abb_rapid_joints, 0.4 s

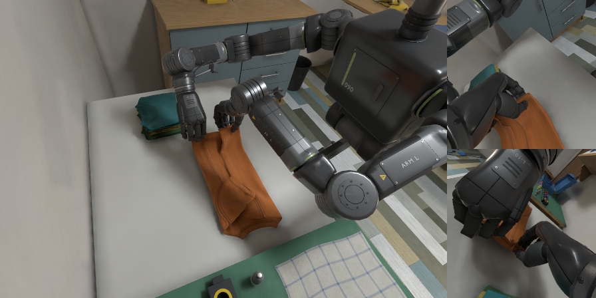R joints 72 34 -53 77 98 -80 -56, 559 -132 823, 0 9 -100, 1 100 9, 3, tips 17 40 123, 20 58 125, 5 57 125, -12 52 122, -27 54 110. L joints 79 7 -71 89 77 -73 -15, 442 -127 824, 0 7 -100, 1 100 7, 4, tips 16 -39 123, 21 -58 125, 5 -57 125, -12 -54 122, -27 -54 109. Torso joints 189. Base. Camera 714 350 1364, -30 -57 -77, -92 38 7
T_ROB_R: MoveAbsJ [72.2,34.1,-52.9,76.6,98.0,-80.3,-56.5], vmax, fine, tool0;
T_ROB_R: g_MoveTo 3.0;
T_ROB_R: Set_thumb [16.7,39.6,122.8];
T_ROB_R: Set_index [20.5,58.1,125.2];
T_ROB_R: Set_middle [4.5,57.2,124.6];
T_ROB_R: Set_ring [-12.4,52.5,121.8];
T_ROB_R: Set_little [-27.3,54.3,109.5];
T_ROB_L: MoveAbsJ [78.8,7.1,-70.6,88.9,77.4,-73.3,-15.0], vmax, fine, tool0;
T_ROB_L: g_MoveTo 4.0;
T_ROB_L: Set_thumb [15.9,-38.7,122.9];
T_ROB_L: Set_index [20.9,-57.9,125.3];
T_ROB_L: Set_middle [4.5,-57.5,124.9];
T_ROB_L: Set_ring [-12.1,-53.6,122.0];
T_ROB_L: Set_little [-27.2,-54.5,109.3];
Set_torso [188.6];
Set_base [0.0,0.0,0.0];

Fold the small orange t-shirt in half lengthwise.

T_ROB_R: MoveAbsJ [74.3,34.0,-53.9,77.3,98.0,-81.0,-54.3], vmax, fine, tool0;
T_ROB_R: g_MoveTo 0.0;
T_ROB_R: Set_thumb [16.4,50.7,118.9];
T_ROB_R: Set_index [20.1,48.9,122.0];
T_ROB_R: Set_middle [4.7,53.3,122.9];
T_ROB_R: Set_ring [-12.4,52.4,121.8];
T_ROB_R: Set_little [-27.2,54.3,109.5];
T_ROB_L: MoveAbsJ [80.1,8.0,-70.0,90.0,78.8,-73.6,-14.6], vmax, fine, tool0;
T_ROB_L: g_MoveTo 0.0;
T_ROB_L: Set_thumb [16.7,-51.3,118.0];
T_ROB_L: Set_index [19.9,-48.7,122.1];
T_ROB_L: Set_middle [3.8,-54.3,122.7];
T_ROB_L: Set_ring [-12.0,-52.7,121.7];
T_ROB_L: Set_little [-27.1,-54.4,109.3];
Set_base [-0.1,-0.2,0.0];
